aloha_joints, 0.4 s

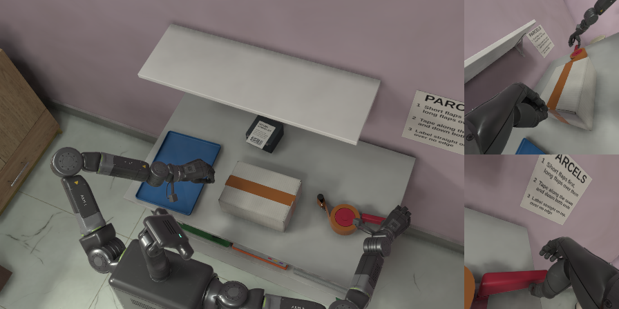R joints 79 81 -86 77 -126 16 -125, 587 -616 53, 44 2 -90, 82 -42 39, 62, tips 15 8 124, 21 85 125, 4 85 125, -13 85 122, -28 88 110. L joints 146 38 -140 128 30 -15 91, 465 47 172, 22 -26 -94, -61 71 -34, 0, tips 15 -44 124, 21 -55 125, 4 -50 125, -13 -51 122, -28 -53 110. Torso joints 182. Base. Camera -232 -532 1856, 42 28 -86, 37 -92 -11
[2.546, 0.668, -2.435, 2.226, 0.520, -0.265, 1.597, 0.00, 0.015, -0.044, 0.124, 0.021, -0.055, 0.125, 0.004, -0.050, 0.125, -0.013, -0.051, 0.122, -0.028, -0.053, 0.110, 1.384, 1.422, -1.503, 1.344, -2.205, 0.284, -2.186, 0.65, 0.015, 0.008, 0.124, 0.021, 0.085, 0.125, 0.004, 0.085, 0.125, -0.013, 0.085, 0.122, -0.028, 0.088, 0.110, 0.182, 0.000, 0.000, 0.000]

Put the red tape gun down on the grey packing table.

[2.549, 0.669, -2.436, 2.227, 0.521, -0.264, 1.597, 0.00, 0.015, -0.047, 0.123, 0.021, -0.052, 0.124, 0.004, -0.049, 0.124, -0.013, -0.051, 0.122, -0.028, -0.053, 0.110, 1.461, 1.221, -1.527, 1.186, -2.245, 0.348, -2.154, 0.64, 0.015, 0.008, 0.124, 0.021, 0.085, 0.125, 0.004, 0.085, 0.125, -0.013, 0.085, 0.122, -0.028, 0.088, 0.110, 0.182, 0.000, 0.000, 0.000]
